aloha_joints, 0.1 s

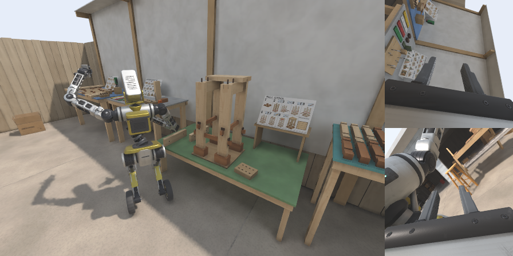R joints 18 31 -42 127 -60 60 -34, 210 42 352, -44 89 10, 75 42 -51, 40. L joints 138 56 -94 78 -100 41 -66, 576 339 808, 99 -15 6, -5 2 100, 52. Torso joints 169. Base. Camera -1365 88 870, 85 -37 -38, -40 -91 -1
[2.409, 0.983, -1.643, 1.365, -1.739, 0.715, -1.145, 0.47, 0.317, 0.539, -0.732, 2.212, -1.040, 1.039, -0.599, 0.36, 0.169, 0.000, 0.000, 0.000]

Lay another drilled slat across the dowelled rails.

[2.410, 0.985, -1.643, 1.366, -1.739, 0.715, -1.145, 0.47, 0.318, 0.538, -0.733, 2.213, -1.040, 1.039, -0.599, 0.36, 0.169, 0.000, 0.000, -0.051]
